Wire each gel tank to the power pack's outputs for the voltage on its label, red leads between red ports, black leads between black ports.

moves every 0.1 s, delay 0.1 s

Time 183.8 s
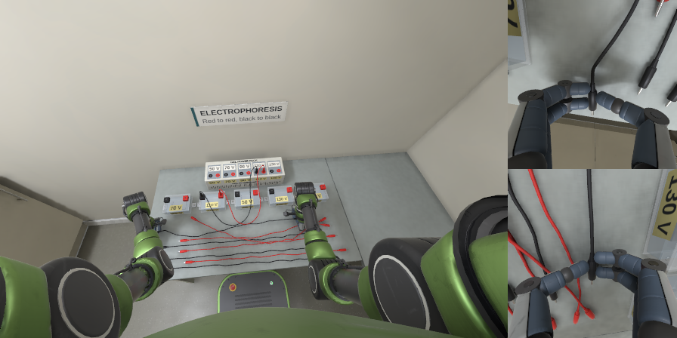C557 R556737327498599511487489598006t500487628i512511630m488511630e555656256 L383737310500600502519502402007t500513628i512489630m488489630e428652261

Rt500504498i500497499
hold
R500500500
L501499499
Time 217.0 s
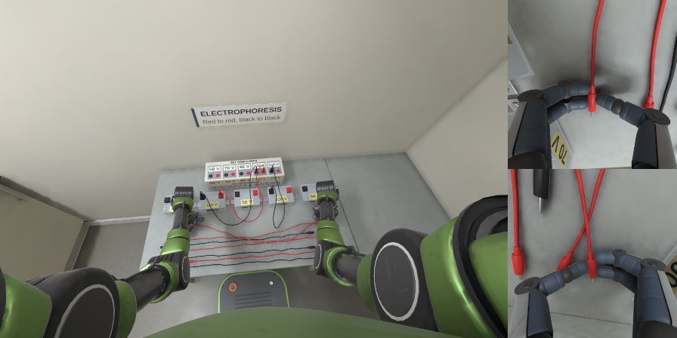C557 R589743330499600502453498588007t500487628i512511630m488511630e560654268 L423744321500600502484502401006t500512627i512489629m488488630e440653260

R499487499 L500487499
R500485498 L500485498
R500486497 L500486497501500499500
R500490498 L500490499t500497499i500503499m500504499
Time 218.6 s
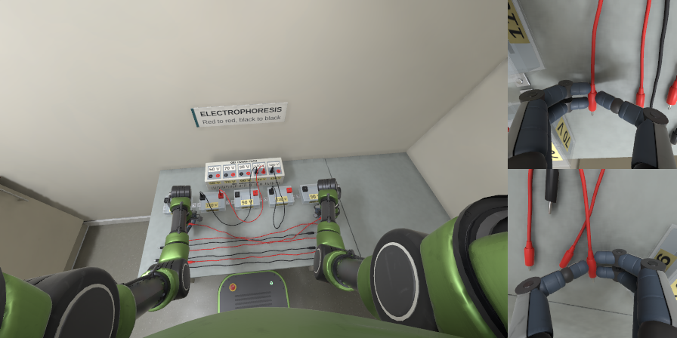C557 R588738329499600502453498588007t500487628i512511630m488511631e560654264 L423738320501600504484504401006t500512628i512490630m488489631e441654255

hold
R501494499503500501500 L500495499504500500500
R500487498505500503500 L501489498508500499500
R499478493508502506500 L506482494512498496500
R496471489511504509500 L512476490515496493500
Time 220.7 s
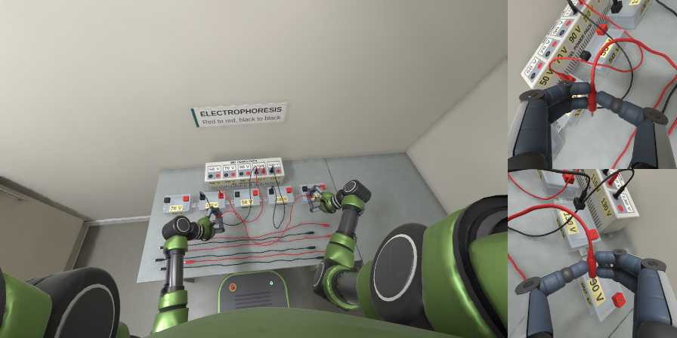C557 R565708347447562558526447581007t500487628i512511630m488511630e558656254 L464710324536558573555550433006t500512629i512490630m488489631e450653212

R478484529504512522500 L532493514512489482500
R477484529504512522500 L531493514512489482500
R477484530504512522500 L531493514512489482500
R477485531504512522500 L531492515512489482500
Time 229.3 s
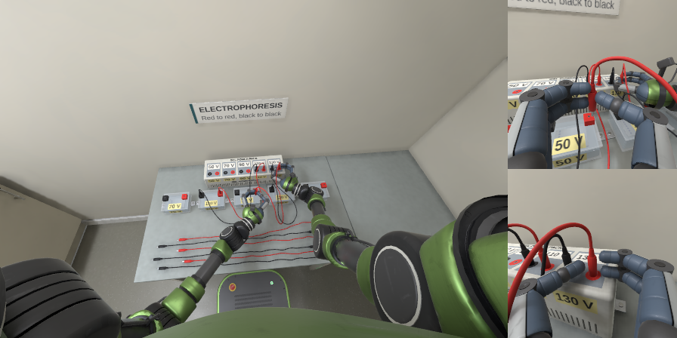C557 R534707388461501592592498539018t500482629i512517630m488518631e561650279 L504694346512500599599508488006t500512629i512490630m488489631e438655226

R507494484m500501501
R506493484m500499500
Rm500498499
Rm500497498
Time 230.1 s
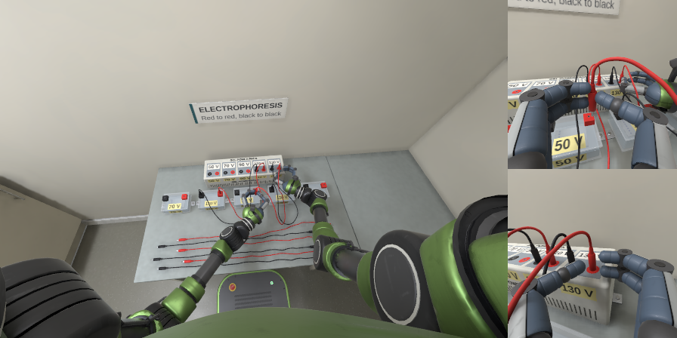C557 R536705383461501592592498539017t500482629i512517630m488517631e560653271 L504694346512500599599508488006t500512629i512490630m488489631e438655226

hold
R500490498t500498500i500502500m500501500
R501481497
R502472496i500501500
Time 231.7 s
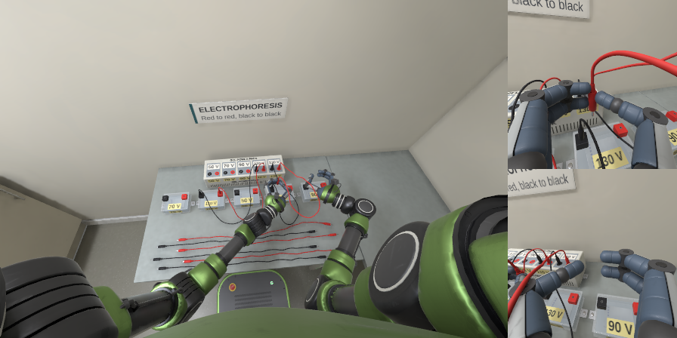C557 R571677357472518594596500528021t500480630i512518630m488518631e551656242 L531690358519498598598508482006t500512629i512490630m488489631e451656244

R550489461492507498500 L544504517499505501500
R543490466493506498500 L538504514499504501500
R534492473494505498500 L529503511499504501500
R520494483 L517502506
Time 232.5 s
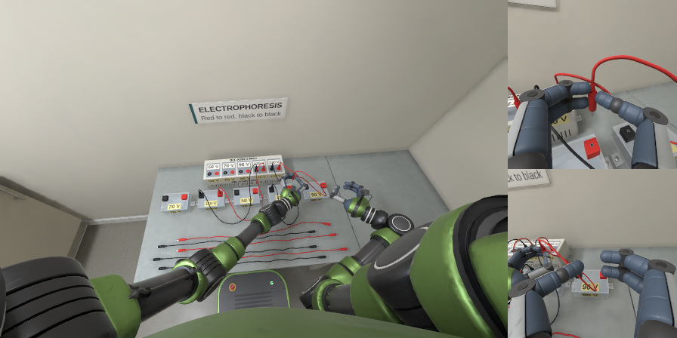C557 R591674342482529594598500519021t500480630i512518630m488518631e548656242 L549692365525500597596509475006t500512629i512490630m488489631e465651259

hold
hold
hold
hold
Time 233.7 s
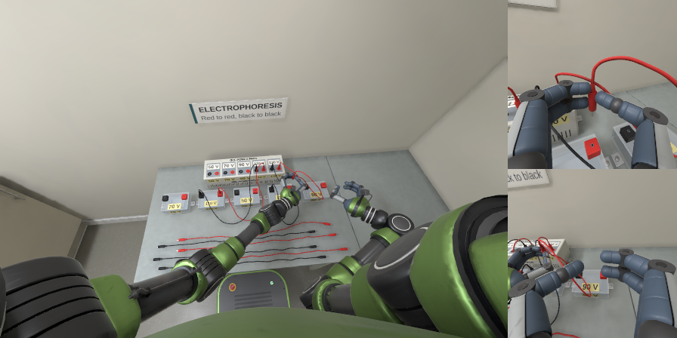C557 R591674342482529594598500519021t500480630i512518630m488518631e548656243 L549692365525500597596509475006t500512629i512490630m488489631e465651259

R499501498 L499502499
R499508498e500509500 L499508499e501508501
R499517499e500518500 L499517499e501517501
R499526499e501525500 L500526499e501525501
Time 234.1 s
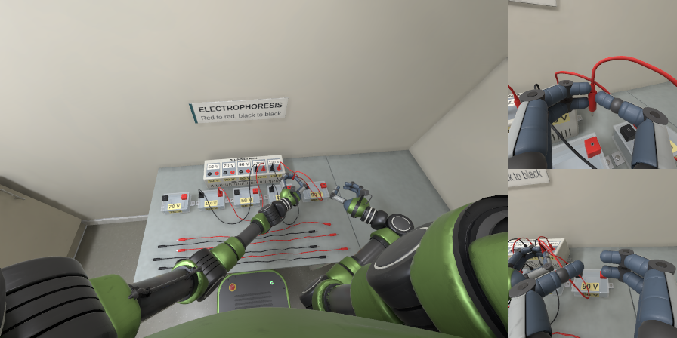C557 R591674342482529594598500519021t500480630i512518630m488518631e548655243 L549693365525500597596509475006t500512629i512490630m488489631e465651259

R499531499e501527500 L500531499e503526503
R499530499e501527500 L500530499e502526502
R499527499e500527500 L499527499e501526501
R499519499e500527500 L499519499e498528498
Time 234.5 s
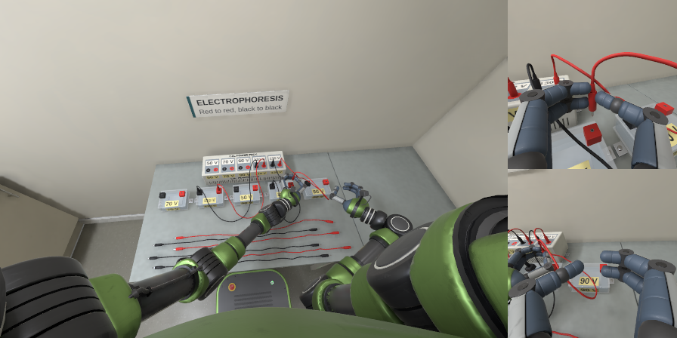C557 R591675342482529594598500519021t500480630i512518630m488518631e548655242 L549694365526500597596509475006t500512629i512490630m488489631e466650260

R499511499e500519500 L499511499e497520497
hold
hold
hold
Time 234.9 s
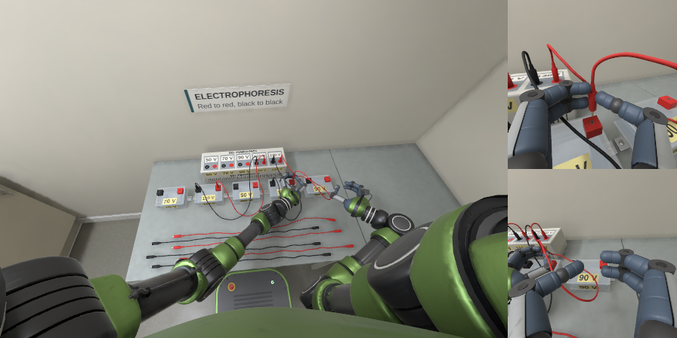C557 R591673342482529594598500519021t500480630i512518630m488518631e548656242 L549692365525500597596509475006t500512629i512490630m488489631e465651259

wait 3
L499499499
hold
L499502499501500499500
L499504498502500499500
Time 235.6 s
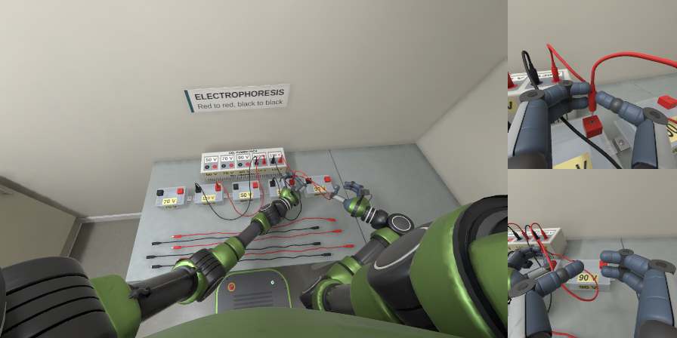C557 R591674342482529594598500519021t500480630i512518630m488518631e548656243 L549692365526500597596509475006t500512629i512490630m488489631e465651259

L499506498503500499500
L499507499
L499507499502500499500
L499506499
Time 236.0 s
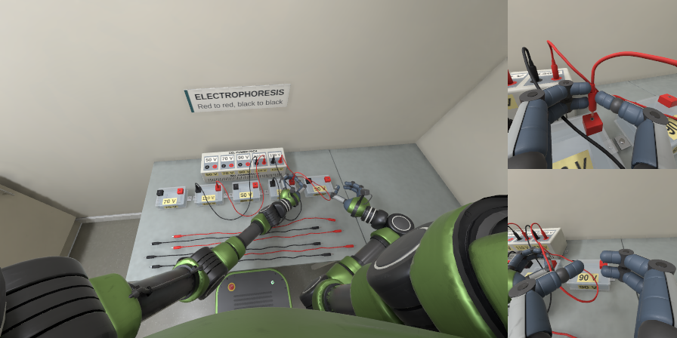C557 R591674342482529594598500519021t500480630i512518630m488518631e548656243 L549694365526498597596509475006t500512629i512490630m488489631e466651260

L498504499
L499501499
L499500499
hold
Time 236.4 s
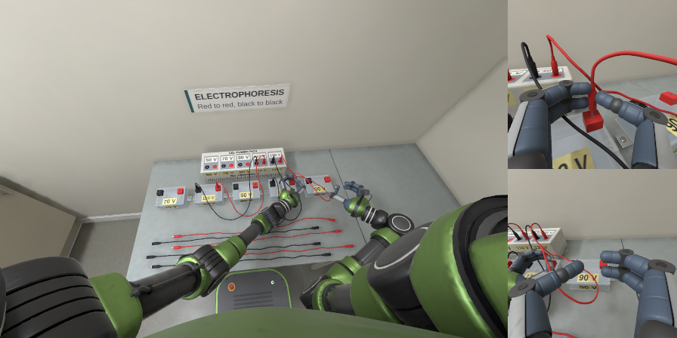C557 R591674342482529594598500519021t500480630i512518630m488518631e548656243 L548695365526497597596508475005t500512629i512490630m488489631e467650262

hold
R499499499 L499501499t500492495i500506497m500507496
L499503498t500487491i500510494m500511493
L499505498t500485489i500512493m500513492
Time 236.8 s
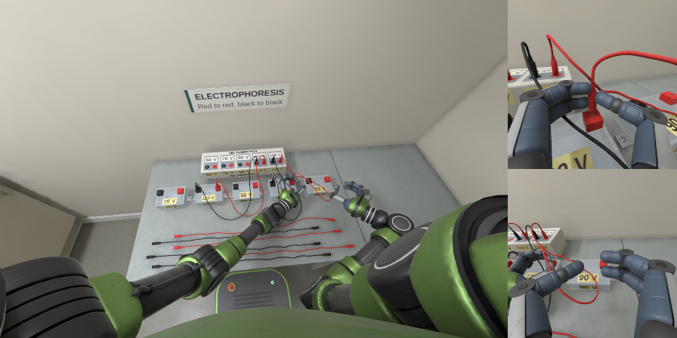C557 R591674342482529594598500519021t500480630i512518630m488518631e548656243 L548696365526497597596508475005t500512628i512490630m488489631e468650262

L499508498
L498510499t500488492
L498511499i500512493
L498512498
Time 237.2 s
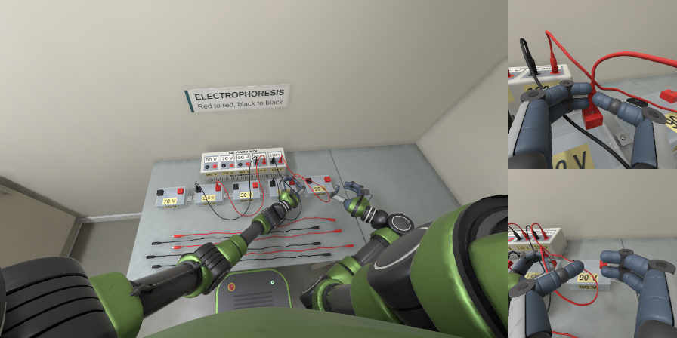C557 R591673342482529594598500519021t500480630i512518630m488518631e548656243 L549697365526496597596508475001t500509626i512491630m488490630e469649263

L498513498
L497513498
hold
hold
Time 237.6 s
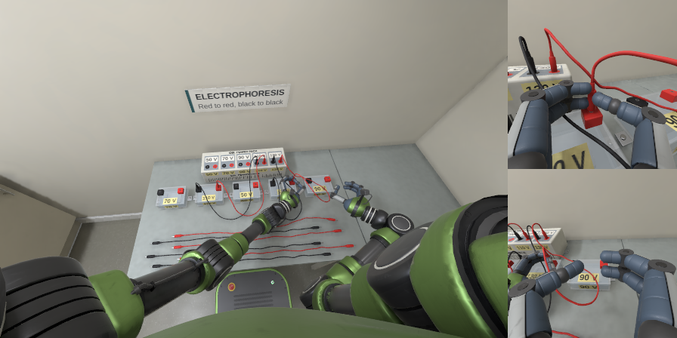C557 R592673342482529594598500519021t500480630i512518630m488518631e549656244 L549699366526496597596508475001t500509626i512491630m488490630e471648266

hold
hold
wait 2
L498505499
L498502499
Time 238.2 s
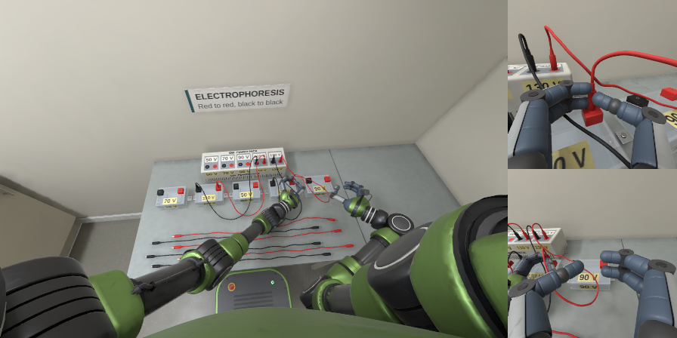C557 R592673342482529594598500519021t500480630i512518630m488518631e549656243 L549699366526495597596508475001t500509626i512490630m488490630e471648266

Lt500493496i500508495m500509495
Lt500502501i500500499m500500499
Lt500508503i500494500m500495500
Lt500509504i500493501m500494500
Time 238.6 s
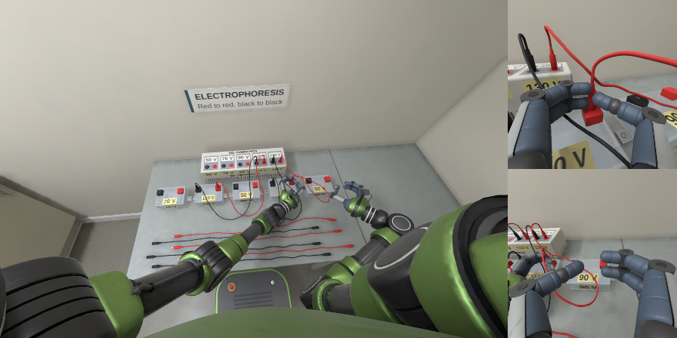C557 R591673342482529594598500519021t500480630i512518630m488518631e548656243 L549698365526496597596508475002t500509626i512490630m488489630e470649264

Lt500509504i500492501m500494500
Lt500504502i500495501
Lt500501500i500498500m500499500
L499498498
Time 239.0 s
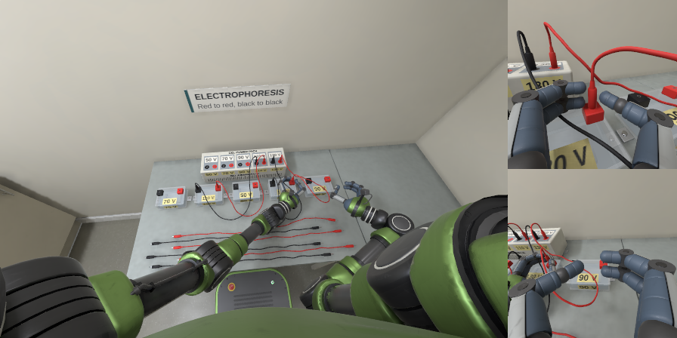C557 R591673342482529594598500519021t500480630i512518630m488518631e548656242 L548699365525497597596508475018t500518630i512483631m488483631e470649264

Li500501500
hold
hold
L498498496t500504500i500496500m500496500
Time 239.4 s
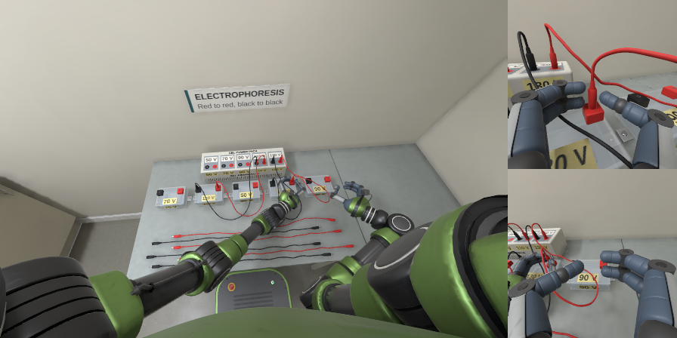C557 R591673342482529594598500519021t500480630i512518630m488518631e548656243 L548699365525497597596508475018t500518629i512483631m488483630e470649264

L497496491t500513500i500487500m500487500
L496494485t500521508i500479508m500479508
L494492480t500524516i500479515m500479515
L493491476
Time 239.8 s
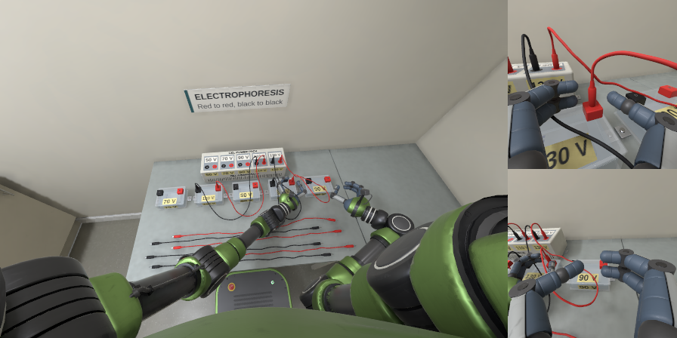C557 R591673342482529594598500519021t500480630i512518630m488518631e548656242 L548698362526497597596508475046t500532634i512469635m488469635e467650261

L492490473t500510509i500491508m500492508
L494492479i500495503m500495503
L496495487
Lm500498501
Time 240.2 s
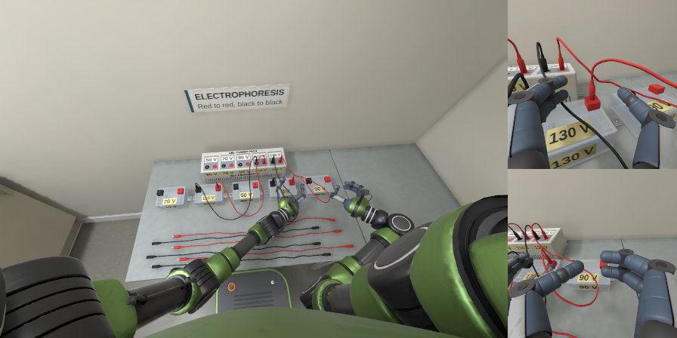C557 R591673342482529594598500519021t500480630i512518630m488518631e548656243 L546695354526497597596509475073t500546646i512456646m488456646e461654253

hold
hold
hold
R499496498 L499497499
R499490498e500491500 L499491499e500491500
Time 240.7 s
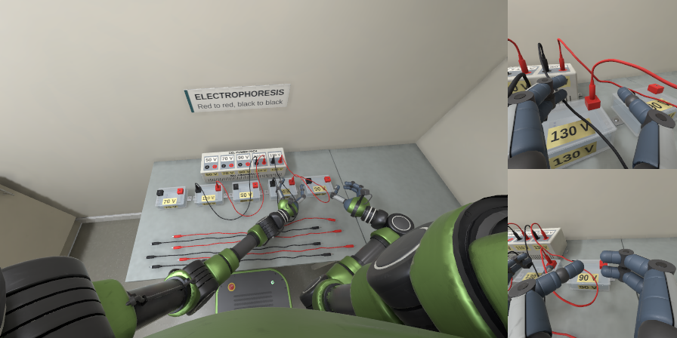C557 R591673342482529594598500519021t500480630i512518630m488518631e548656243 L546695354526497597596509475074t500547646i512455646m488455647e460654252

R499481499e500482500 L499481499e500482500
R499473499e501474500 L499472499e499475500
R499467499e501473500 L499467499e498473498
R499468499e500473500 L499469499e498474498
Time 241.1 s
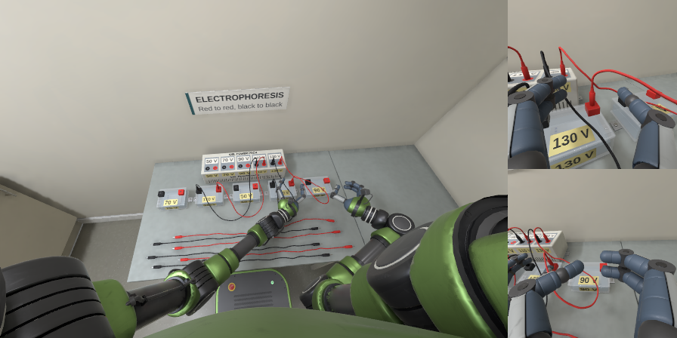C557 R591673342482529594598500519021t500480630i512518630m488518631e548656242 L546695354526497597596508475074t500547646i512455646m488455647e460654251

R499470499e500474500 L499471499e499474499
R499474499e500474500 L499473499e500474500
R499479499e500474500 L499478499e502473502
R499487499e500480500 L499486499e503479503
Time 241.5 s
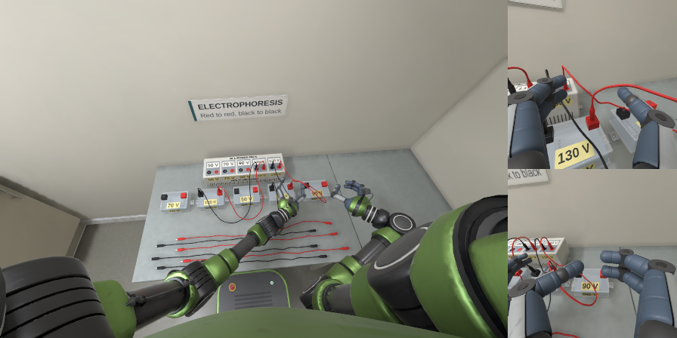C557 R591672342482529594598500519021t500480630i512518630m488518631e548656243 L546694354526497597596508475074t500546646i512455646m488455647e459654251

hold
hold
hold
hold
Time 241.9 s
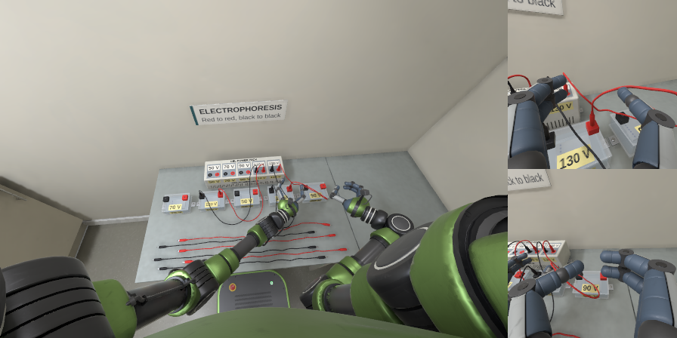C557 R591674342482529594598500519021t500480630i512518630m488518631e548656243 L545696354526497597596509475074t500546646i512455646m488455647e460654252

R499498498
hold
hold
hold
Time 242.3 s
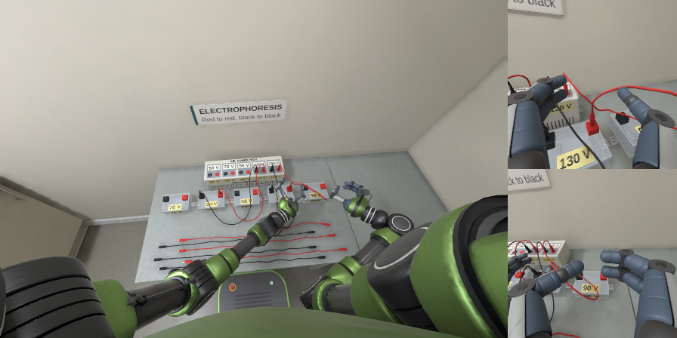C557 R591674342482529594598500519021t500480630i512518630m488518631e548656243 L545695354525497597596508475074t500546646i512455646m488455647e460654252

R499503498499499498500t500501500i500499500m500499500 L493495495500501502500
R499507496497497495500t500504498i500497499m500497499 L485493489500503504500
R498516493495494489500t500502499i500499499m500499499 L469499481499506507500
R497522491492492484500t500504498i500497499m500497499 L456508476499508510500
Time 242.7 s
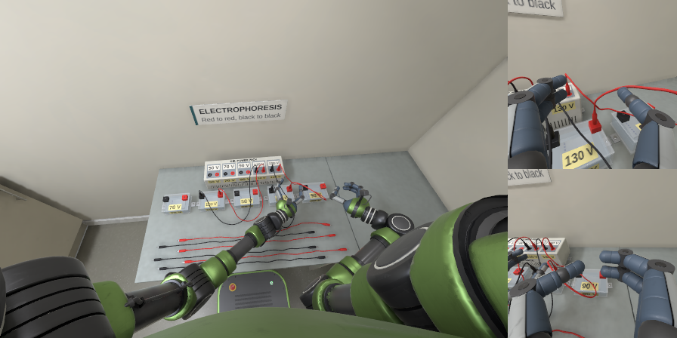C557 R591675341481532593598497521018t500482629i512517630m488517630e548656242 L543694352528498596596511473074t500546646i512455646m488455647e457655249

R496527489491491481500t500499501i500500501m500500501 L447516473498509513500
R496529489490491480500m500500501 L444517474497509515500t500498499i500502499m500502499
R496530489490490480500i500501501 L444518476494510517500t500497500i500503500m500503500
R497530488490490480500 L443518479492510519500t500498499i500503497m500502498
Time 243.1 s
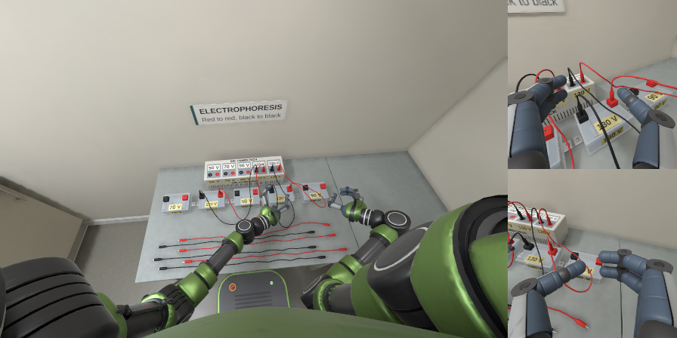C557 R591685338480545587593479532017t500482629i512517631m488516631e549656243 L526699344537505593590524463072t500545645i512456646m488456646e445656237

R498528488490490480500 L443519482490509521500t500498500i500502500m500502500
R498526487490491481500 L443518484489508522500t500495500i500504500m500504500
R498523488490490482500 L445516485488507522500t500496493i500504493m500504493
R499522487490490484500 L446513485488506521500i500504493
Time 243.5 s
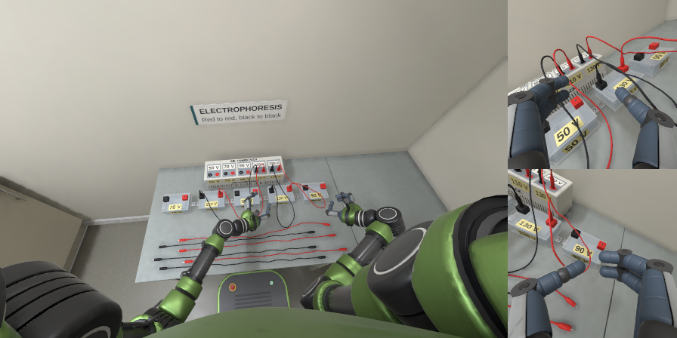C557 R590695334482559579581464545017t500482629i512517631m488517631e549656242 L507705338544525586577539449065t500542645i512459645m488459646e439655224

R499520487490490485500 L447510485487506521500t500498493i500502493m500502493
R500519487490491485500 L448507484487506521500t500497493i500503493m500503493
R500518487491491485500 L448505482487506521500t500496493i500504493m500504493
R500517487491491486500 L448504479487505521500t500496493i500504493m500504493
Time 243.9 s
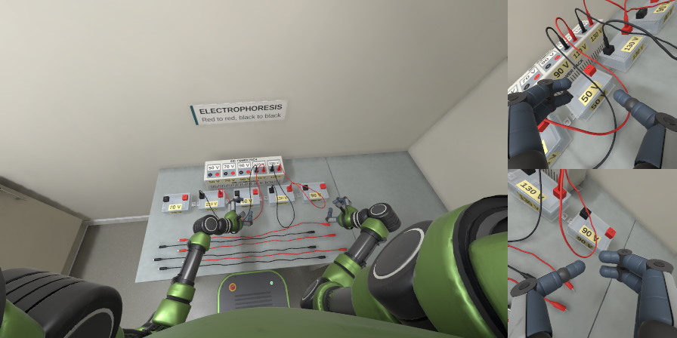C557 R590702330486570570568456559017t500482629i512517631m488517631e548656241 L489710332541548577562547438056t500538636i512465636m488464636e441654218

R501516487491490486500 L446503476486505521500t500495495i500504496m500504496
R501515487490490487500 L445502474486505521500t500499500i500501500m500501500
R501514487490490487500 L443501472486505521500t500496499i500502499m500502499
R501513486490490487500 L442502470486505520500t500496499i500505500m500504499
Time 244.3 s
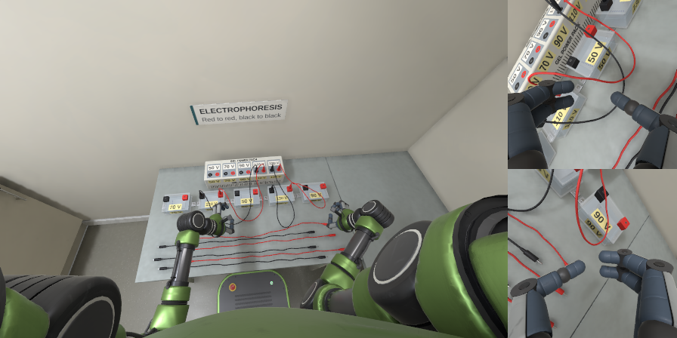C557 R590708325490579560553453571017t500482629i512517631m488517631e548656240 L470711324531568566546549426048t500533631i512469631m488468632e444654215

R501512486491491487500 L440502469486506519500i500504499
R501511487491491488500 L439503468487506519500t500495499i500505500m500505500
R501512489490491488500 L438505470487506518500t500494500i500505500m500505500
R501513492490490489500 L438509472487506518500i500505500m500505500
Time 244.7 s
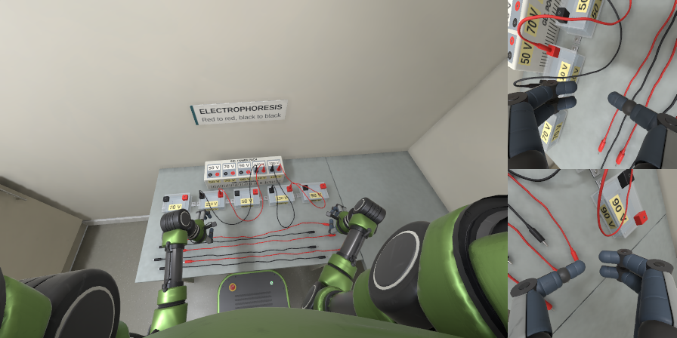C557 R591713321496586550538455581017t500482629i512517631m488517631e548656238 L449713313518583552531546416038t500528630i512473631m488473631e448653214

R500516497489490489500 L437514477487506517500t500495500i500505500m500505500
R500518501488490490500 L438519481487506516500t500494500i500505500m500505500
R500523504486491492500 L444526485486506514500t500494500i500505500m500505500
R500528505485493494500 L453531490485506512500i500505500m500505500
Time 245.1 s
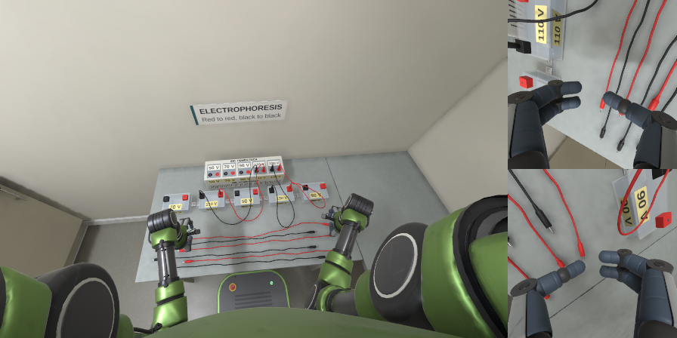C557 R591719320502592538522462590017t500482629i512517631m488517631e550656239 L428718304504592538517537409026t500522630i512479631m488478631e452654218

R500530504486495497500 L469532494486505507500t500498499i500502500m500502500
R500527502488498499500 L485529498488503503500t500496498i500503499m500503499
R500518500492499500500 L496520500492501501500t500499500i500501500m500502500
hold
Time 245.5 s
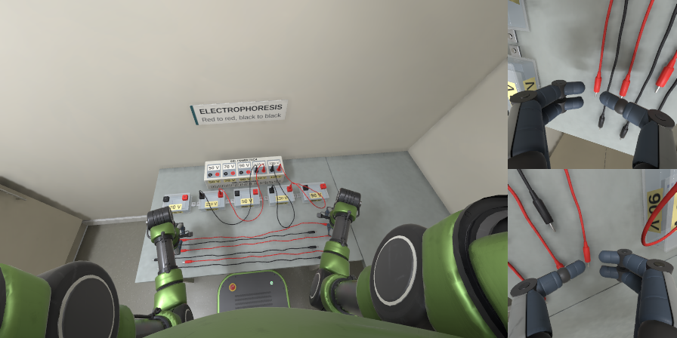C557 R591729321504597523516477596017t500482629i512517631m488517631e555656247 L417728302498597523511523403018t500517629i512483630m488482630e449656226

Lt500501501
hold
hold
hold
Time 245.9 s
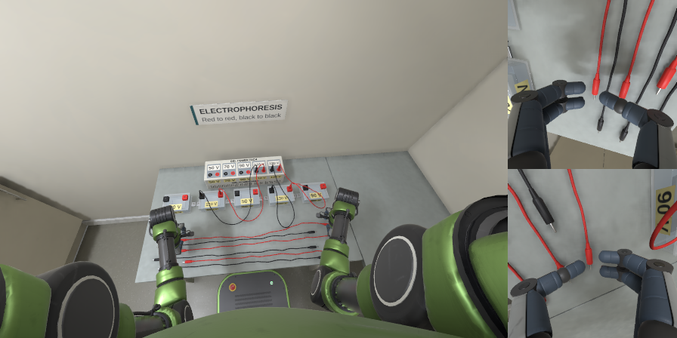C557 R591730320504598521516479596017t500482629i512517631m488517631e556656249 L417730302497598521511521403017t500518630i512483631m488483631e448656228

hold
hold
hold
L500500499
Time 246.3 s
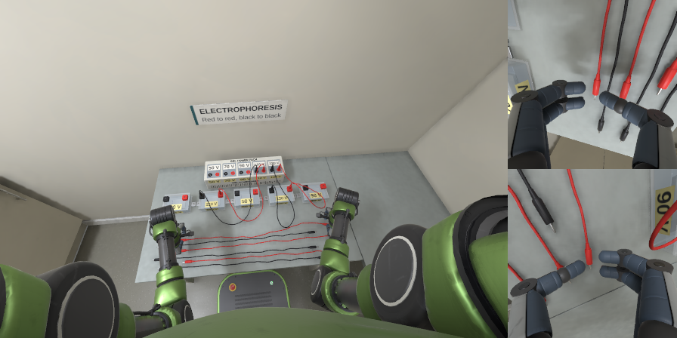C557 R591730320504598521516479596017t500482629i512517631m488517631e556656249 L417730302497598521511521403017t500518630i512483631m488483631e448656228

hold
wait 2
R500508500496500501500t500501500i500499500m500499500 L500507499496500499500t500499500i500501500m500501500
R501516500493501502500t500503499i500497499m500497499 L500514499492501499500t500497498i500502499m500502499
R501520500491501502500t500501500i500499500m500499500 L500518500490501499500t500499500i500501500m500501500
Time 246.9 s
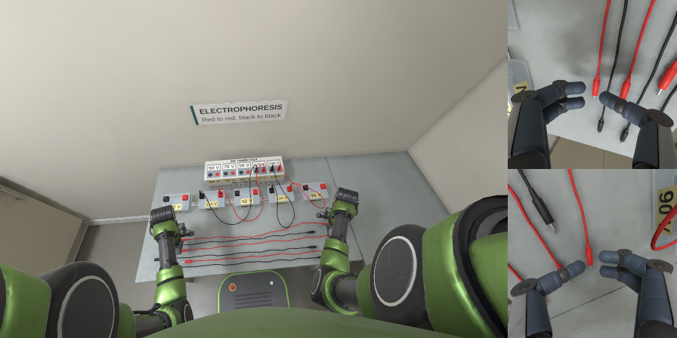C557 R591731321503598519516481597017t500482629i512517631m488516631e556656250 L417731302498598519511519402017t500517630i512483631m488484630e448656229

R500518499491501501500t500503499i500498499m500497499 L500516501491501499500t500497498i500502499m500502499
R500516499492500501500t500500501i500500501m500500501 L500514500493500499500t500501501i500500501m500500501
R500514499493500501500m500501500 L500511500494500499500t500500501i500501501
R500513499494500501500m500501500 L500509502
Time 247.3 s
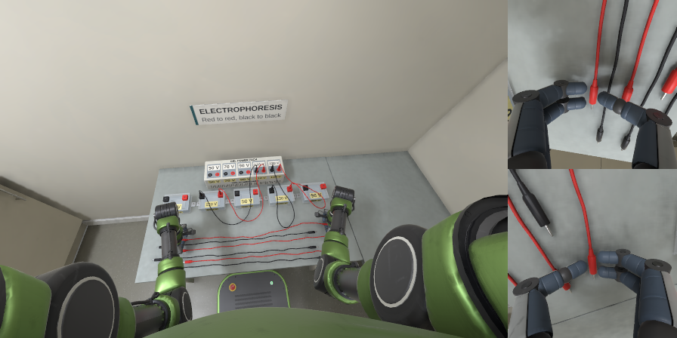C557 R591738320502600509517491598013t500484629i512515631m488514631e559656256 L417737301499600508510508401014t500516629i512484630m488485630e445656236

R500511499495500501500 L500507506498500500500i500501500
R500508500i500500499 L500509505m500501500
L500510504
L500508501
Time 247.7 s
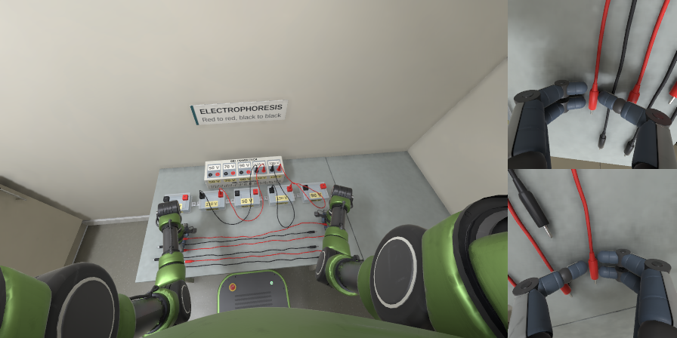C557 R592740321501600503517497598012t500485627i512515631m488515630e562655262 L418740304499600506510506401013t500515629i512485631m488485631e444656241

R500505501t500502502i500495500m500495500 Lt500497502i500505500m500505500
Lt500498502m500505500
Lt500498502i500505500m500505500
R500505501500500500500t500497502i500496500m500501500 Lt500503502i500501500m500501500
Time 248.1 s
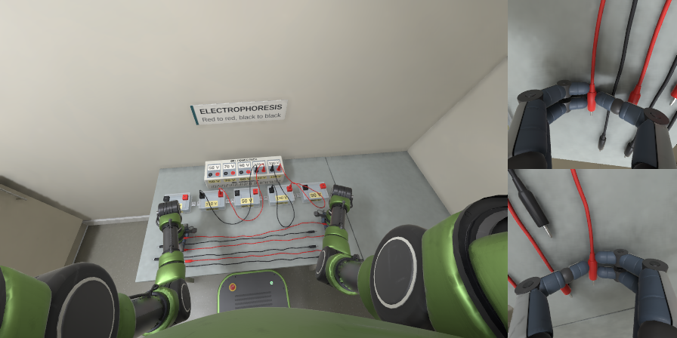C557 R591740321501600503517497598007t500488627i512512630m488512630e561655263 L417740304499600506510506401007t500512627i512488631m488488631e443656242

Rt500499502i500500499m500499500 Lt500500501i500501499m500501499
Rt500501500i500499499m500498499 Lt500498500i500502498m500502498
Rt500502500i500499499m500497499 Lm500503499
Lm500503499
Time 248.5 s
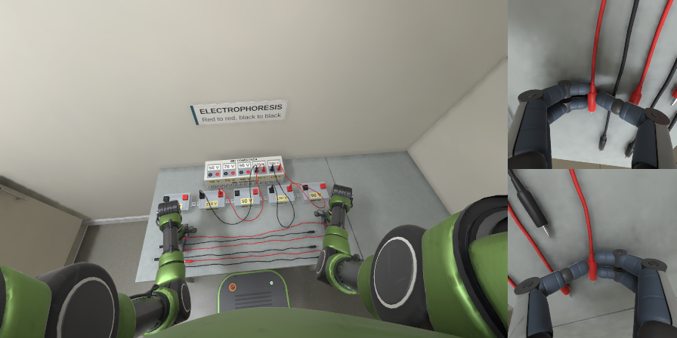C557 R592740321501600503517497598007t500487627i512511630m488512630e562655263 L417740304499600506510506401006t500512626i512489630m488488630e443656242

R499502500501500500500 L500502500501500500500
R499499500503500500500 L500497500503500500500
R499495499505500499500 L500492500505500500500
R499491499506500499500 L500488499506500501500
